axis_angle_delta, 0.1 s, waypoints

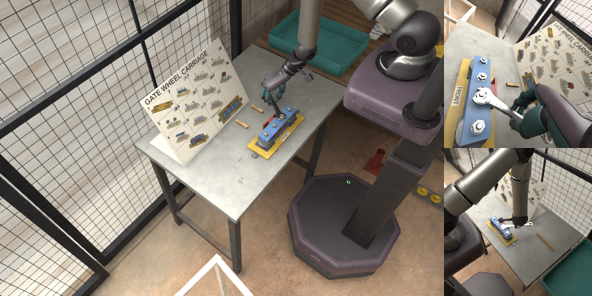R 431 81 882, 1 2 -100, 56 83 3, 13, tips 15 33 124, 24 60 126, 6 60 125, -10 44 56, -22 42 51. Base. Camera -75 898 1883, 42 -42 -81, -76 -65 -6

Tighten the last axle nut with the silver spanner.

position: -1.3 -1.4 -0.1; rotation: 0.00 0.00 -1.00 11.7; gripper: 0.1; thumb: 0.3 1.8 -0.6; index: -0.2 -1.1 -0.4; middle: 0.0 -0.7 -0.3; ring: 0.0 0.0 0.0; little: 0.1 -0.1 0.0
base: 0.0 0.0 0.0
